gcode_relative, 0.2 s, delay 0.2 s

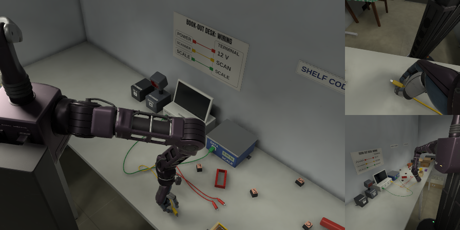R 119 -417 25, -7 -58 -81, -58 68 -44, 7, tips 13 25 104, 13 54 105, 6 36 62, -9 34 56, -18 33 50. Base. Camera -549 -509 1139, 73 11 -68, 16 -99 1

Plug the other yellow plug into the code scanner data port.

G91 G1 X-0.6 Y1.0 Z0.5 A0.0 B0.0 C0.0 S0.0
M100 (thumb) 0.1 0.5 -0.3
M100 (index) 0.1 -0.5 -0.5
M100 (middle) 0.0 0.0 0.7
M100 (ring) 0.0 0.0 -0.3
M100 (little) 0.0 0.0 0.7
